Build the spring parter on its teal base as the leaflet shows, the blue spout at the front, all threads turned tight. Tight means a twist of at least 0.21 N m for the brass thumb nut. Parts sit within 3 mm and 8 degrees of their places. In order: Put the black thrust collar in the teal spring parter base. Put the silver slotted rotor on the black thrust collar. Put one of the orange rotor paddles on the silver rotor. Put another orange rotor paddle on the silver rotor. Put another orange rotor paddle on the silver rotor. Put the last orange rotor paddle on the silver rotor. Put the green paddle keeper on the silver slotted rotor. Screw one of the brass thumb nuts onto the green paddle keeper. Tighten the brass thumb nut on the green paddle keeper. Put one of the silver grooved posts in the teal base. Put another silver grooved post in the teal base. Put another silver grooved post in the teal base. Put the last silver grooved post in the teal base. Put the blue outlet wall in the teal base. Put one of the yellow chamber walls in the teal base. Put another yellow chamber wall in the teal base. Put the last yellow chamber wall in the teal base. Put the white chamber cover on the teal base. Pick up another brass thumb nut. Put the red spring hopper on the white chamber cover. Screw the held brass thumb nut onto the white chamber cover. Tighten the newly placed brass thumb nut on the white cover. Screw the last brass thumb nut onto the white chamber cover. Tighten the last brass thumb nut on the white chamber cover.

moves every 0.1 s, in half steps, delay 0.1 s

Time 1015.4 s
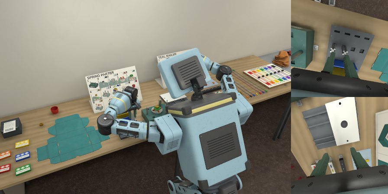C536 R573756660500600500460500591060e640716622 L469774566500600500409500458025e439727495

L498518501
hold
hold
L500500500
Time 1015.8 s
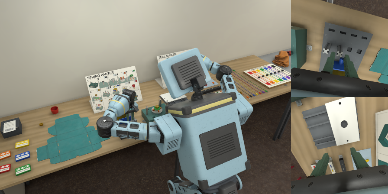C536 R573756660500600500460500591060e640716622 L468776566500600500409500458025e439728495

L500502500
L502516499e500498500
L500528497
L499530498
L500524500
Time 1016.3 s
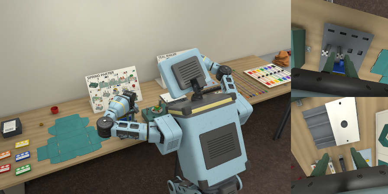C536 R573756660500600500460500591060e640716622 L468780565500600500409500458025e439729495

L502514499
hold
L500500500
L500500500500498500481
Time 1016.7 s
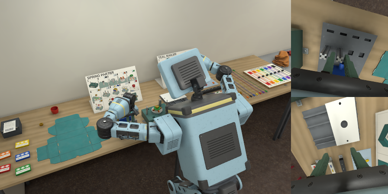C536 R573756660500600500460500591060e640716622 L469783565500600500409500458025e439730494

hold
hold
hold
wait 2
L500478500
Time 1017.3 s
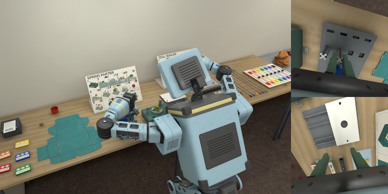C536 R573756660500600500460500591060e640716622 L469783565500600500409500458015e439730494

L501454502
L504428505
L507412509
L520414525e509460538
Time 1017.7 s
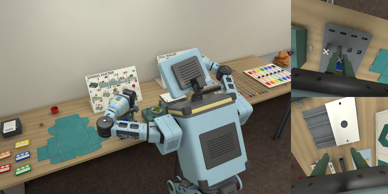C536 R573756660500600500460500591060e640716622 L469771566500600500409500458015e439725496

L535426541
L550452558
L560480567499502498500
L564502572
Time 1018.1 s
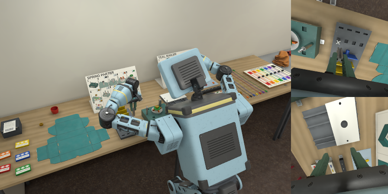C536 R573756660500600500460500591060e640716622 L478758576500600500409500458015e443719512

L562516573
L561524572e538496579
L561526569e541496572
L559526566
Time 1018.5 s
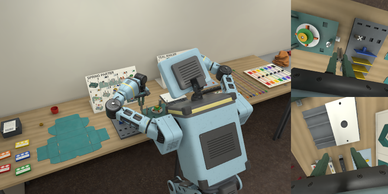C536 R573756660500600500460500591060e640715622 L491761592501600499409500458015e452718531

L550528558
L532528538
L513524517
L504514505
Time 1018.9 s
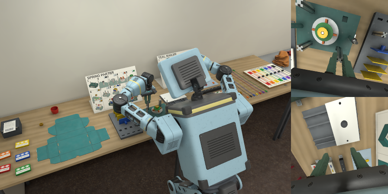C536 R573756660500600500460500591060e640716622 L500767603501600499409500458015e458720540

hold
hold
hold
L499502498
L497506500502500499500
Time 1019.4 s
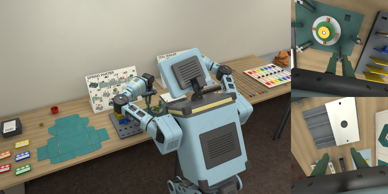C536 R573756660500600500460500591060e640715622 L501768603501600499409501458015e458721540

L498510501
L498510501
L500510500
L502512499
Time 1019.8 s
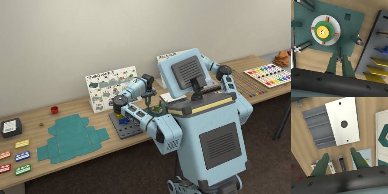C536 R573756660500600500460500591060e640716622 L500770604501600500409501458015e457722540

L500510500
L500504500
hold
hold
L500502500502500499510
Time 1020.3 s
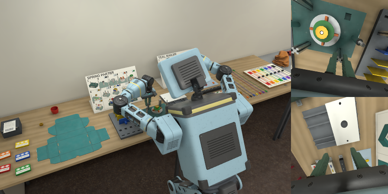C536 R573756660500600500460500591060e640716622 L500772603501600500409501458015e457723540

hold
hold
hold
hold
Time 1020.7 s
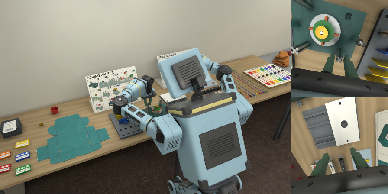C536 R573756660500600500460500591060e640716622 L500772603502600501409502458025e457723539

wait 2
L500476500
L498450497
L487434480e492462481
L472434461498500501500
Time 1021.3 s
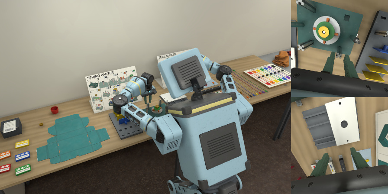C536 R573756660500600500460500591060e640716622 L499763602502600501409502458025e456718537

L458452439
L447478425
L442500419
L442512419498500501500
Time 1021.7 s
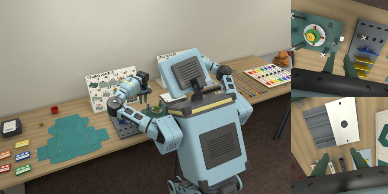C536 R573756660500600500460500591060e640716622 L488757586501600501409502458025e447717522

L448530424e465518419
L453546430e469522418
L466566450
L480576470
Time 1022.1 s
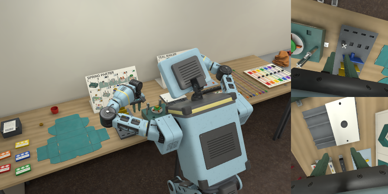C536 R573756660500600500460500591060e640716622 L479766571501600500409501458025e441723505

L491564489498500501500
L498540497
L502520499
L500506500
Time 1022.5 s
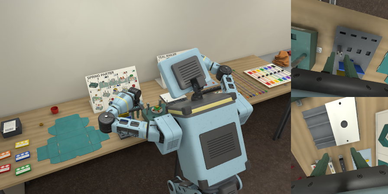C536 R573756660500600500460500591060e640716622 L478777570500600500409500458025e440727503

hold
hold
L500514500
L502528499
L502530499
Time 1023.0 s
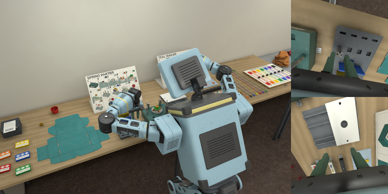C536 R573756660500600500460500591060e640716622 L478779570500600500409500458025e440728503

L500524500
L500514500
hold
hold
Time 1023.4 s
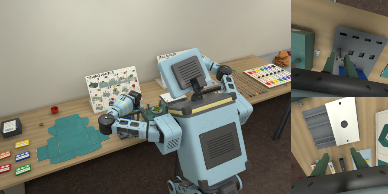C536 R573756660500600500460500591060e640716622 L478783570500600500409500458025e440730503

L500500500500500500481
hold
hold
hold
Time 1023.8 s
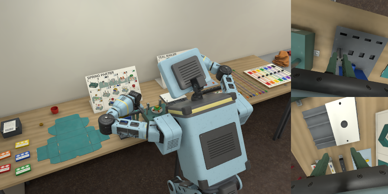C536 R573756660500600500460500591060e640716622 L478783569500600500409500458015e440730503

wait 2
L500478500
L501456502e500478500
L518436507e504466515
L536430510
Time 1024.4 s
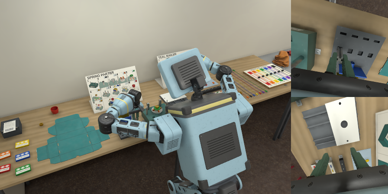C536 R573756660500600500460500591060e640716622 L478777570500600500409500458015e440725504

L558442519
L577464524
L586480527
L588492525
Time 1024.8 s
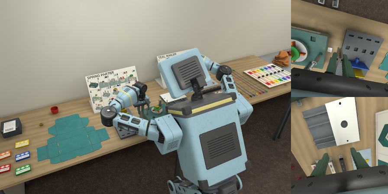C536 R573756660500600500460500591060e640716622 L492766574500600499409500458015e445720518

L584500523e537486570
L576506522e535488561
L549512515e523498540
L522518506e511502517
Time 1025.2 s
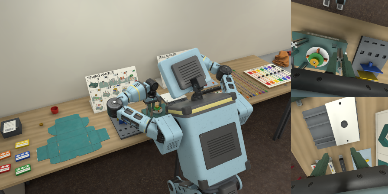C536 R573756660500600500460500591060e640716622 L510766580500600499409500458015e452718531

L506514501e500506503
Le501502502
hold
hold
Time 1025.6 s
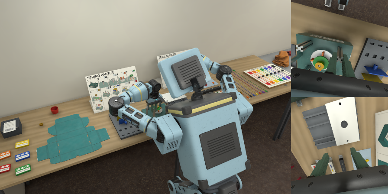C536 R573756660500600500460500591060e640716622 L511768580500600499409500458015e452719531

hold
hold
L500502500
L500508500500500497500
L499510498
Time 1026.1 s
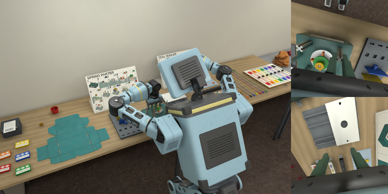C536 R573756660500600500460500591060e640715622 L511768580501600499409500458015e452719531

L499510498
L500512500
L500512500
L500508500
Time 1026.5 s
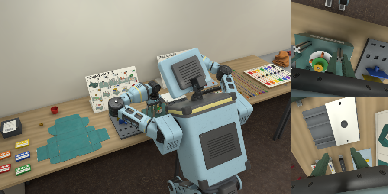C536 R573756660500600500460500591060e640715622 L511771580501600499409501458015e451721531

hold
hold
hold
L500500500500500500510
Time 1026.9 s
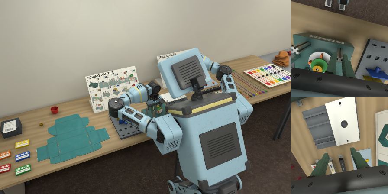C536 R573756660500600500460500591060e640715622 L511772580502600499409501458015e451721531

hold
hold
hold
hold
hold
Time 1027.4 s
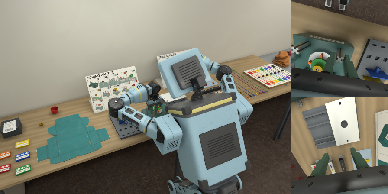C536 R573756660500600500460500591060e640715622 L511772580502600499409501458025e451721531

L500478500
L497454500500502500500
L484436499500516500500
L467436500500534500500
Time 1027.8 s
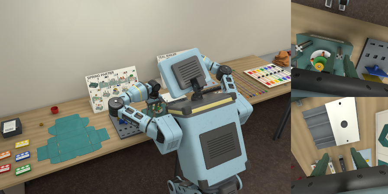C536 R573756660500600500460500591060e640715622 L511765580501600500408501461025e451718530

L440468498500554500500
L416504499500568500490e470520452
L406526500500574500500e468530446
L408534498500576500500e472530448
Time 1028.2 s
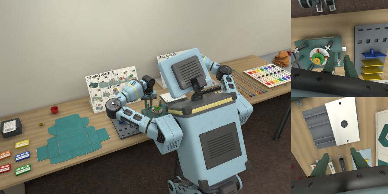C536 R573756660500600500460500591060e640715622 L496760579501600500400501502018e446720520

L409536497500576500500e475526448
L410534499500576500500
L409534500500576500500
L410534499500574500500
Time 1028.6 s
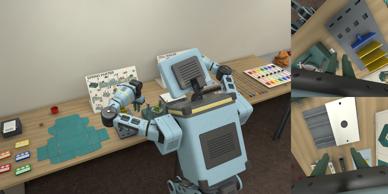C536 R573756660500600500460500591060e640716622 L473769579501600499422501562015e442726510

L416534499500572500500
L426534499501564502500
L454534500501540502500e495510481
L484530499500518500500e498502491
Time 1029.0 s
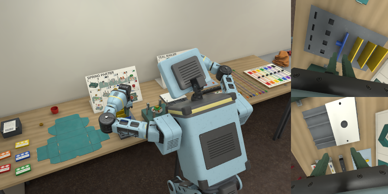C536 R573756660500600500460500591060e640716622 L458776578500600500454501589015e440730504

L498518501e499500496
Le500500500
L500500500
hold
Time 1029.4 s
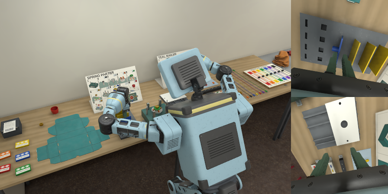C536 R573756660500600500460500591060e640716622 L457779578500600499458501591015e440730504

hold
hold
L502514499
L502528496
L502530496
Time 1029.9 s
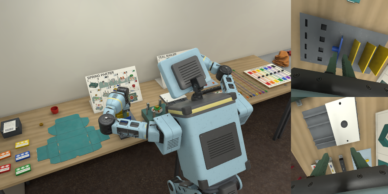C536 R573756660500600500460500591060e640716622 L458781578500600499458501591015e440731503

L502524499
L500514500
hold
hold
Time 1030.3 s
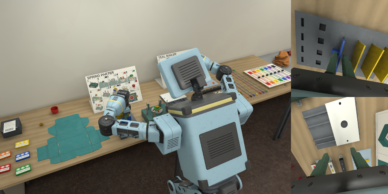C536 R573756660500600500460500591060e640716622 L458785578500600500458501591015e440733503

L500500500501500502485
hold
hold
hold
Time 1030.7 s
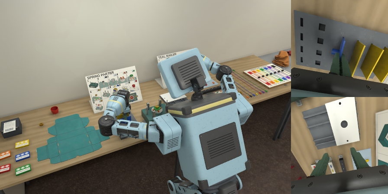C536 R573756660500600500460500591060e640716622 L458785578499600500458499591003e440733503

hold
hold
L500476497499500498500
L502448499
L504422499
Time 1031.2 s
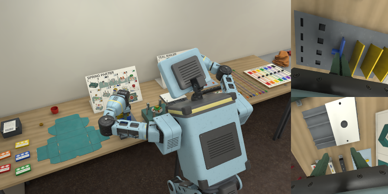C536 R573756660500600500460500591060e640716622 L458782578500600500458500591003e440731503

L508408501
L522404503
Re500500500 L539410505e510460525
L558422506e513460533
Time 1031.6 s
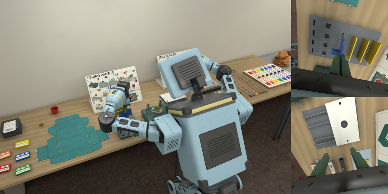C536 R573756660500600500460500591060e640715622 L461762578500600500458500591003e441724507

L575434508e515462536
L586452509e519456538
L593468509498500501500e523458543
L599480510e526468550
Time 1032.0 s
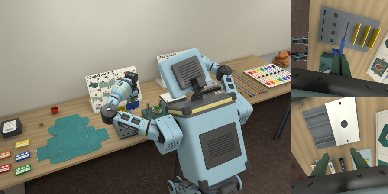C536 R573756660500600500460500591060e640716622 L481748580500600500458500591003e445715516

L600488511500500500500e530476555
L600490511e532480554
L599490510e537482557
L599494510e543480558
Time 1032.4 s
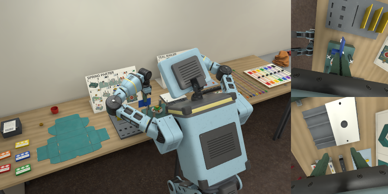C536 R573756660500600500460500591060e640716622 L500746583499600499458500591003e453710528

L599504510e548480559
L586524509500500500500
L566540507
L535542503
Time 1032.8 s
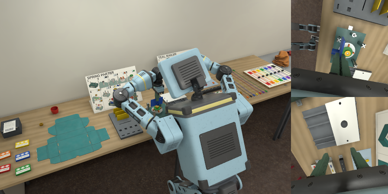C536 R574756660500600500460500591060e640716622 L520749585499600499458500591003e461708540

L510536500
L500520500
hold
hold
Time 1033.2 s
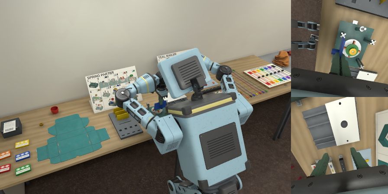C536 R573756660500600500460500591060e640716622 L523755585499600499458500591003e461711541

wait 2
L499502498
L500508500502500499500
L502510499
L502510499
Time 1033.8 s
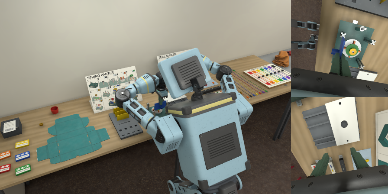C536 R573756660500600500460500591060e640716622 L523756585500600500458500591003e461711541

L500510500
L500510500
L500508500
L500504500
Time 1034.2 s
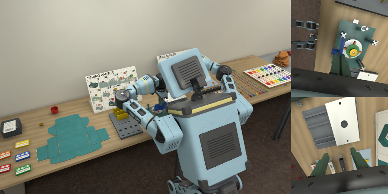C536 R573756660500600500460500591060e640716622 L523758585500600500458500591003e461713541

L500502500
hold
hold
L500520500
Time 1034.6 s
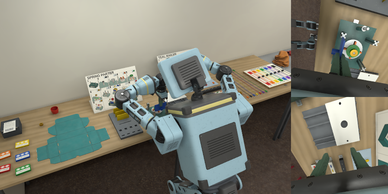C536 R573756660500600500460500591060e640716622 L523759585500600500458500591003e461713541

L500540500
L500548500e497520502
L500546500e494516499
L500536500
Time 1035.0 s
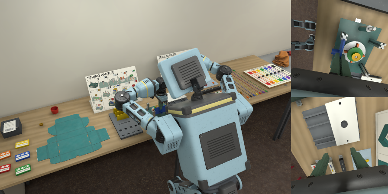C536 R573756660500600500460500591060e640716622 L523769585500600500458500591003e460717542

L500522500
L499514498
L500506500
hold
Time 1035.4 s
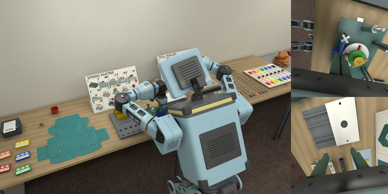C536 R573756660500600500460500591060e640716622 L523772585500600500458500591003e460719542

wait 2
L500500500500502500510
L500500500500502500509
L500500500500500500500
hold
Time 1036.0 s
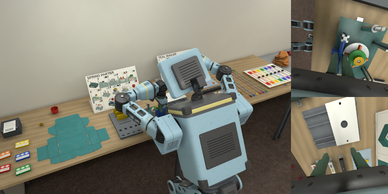C536 R573756660500600500460500591060e640716622 L523772585500600500459500591013e460719542

hold
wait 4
L500474500
L497444500
L483422501
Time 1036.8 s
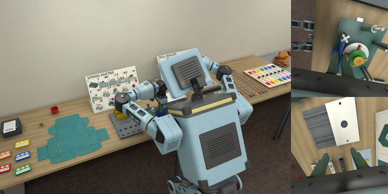C536 R573756660500600500460500591060e640716622 L523768585500600500459500591012e460716541

L460418503
L430442504e473480458
L405476505500500500503e462498448
L394502506e459512443
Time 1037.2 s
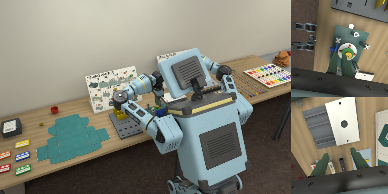C536 R573756660500600500460500591060e640716622 L512754585500600500459500591013e455712533

L391518506
L394526506
L395528508
L395528508
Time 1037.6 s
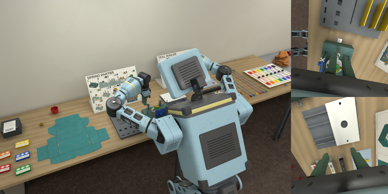C536 R573756660500600500460500591060e640716622 L488758587500600500459500591015e447718521

L396530507e481516462
L398534506500500500500
L399538507
L414554506
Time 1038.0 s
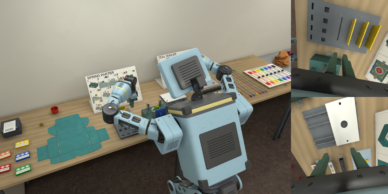C536 R573756660500600500460500591060e640715622 L465765588500600500459500591015e443723514

L432564504
L464556503
L488540501
L500522500
